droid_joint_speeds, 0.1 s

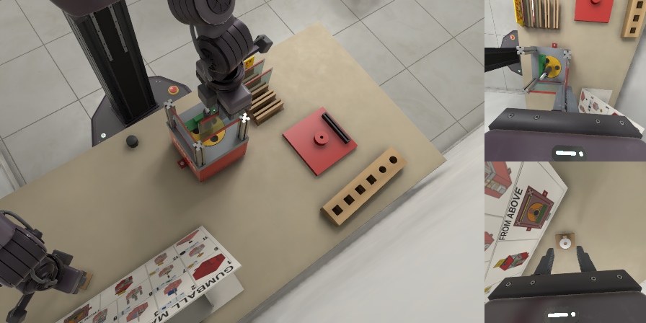R joints 94 55 -126 70 -59 12 -14, 514 -456 868, 0 0 -100, -85 -53 0, 44. L joints 126 6 -118 87 -68 37 -105, 495 -2 1114, 0 0 -100, 100 -8 0, 2. Torso joints 790. Base. Camera 767 -237 1783, -23 27 -93, 64 77 7

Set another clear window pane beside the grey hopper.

[0.00, 0.00, 0.00, 0.00, 0.00, 0.00, 0.00, 0.60, -0.05, 0.01, 0.00, 0.03, 0.03, -0.06, 0.03, 1.00, 0.000, 0.000, 0.000, 0.00]
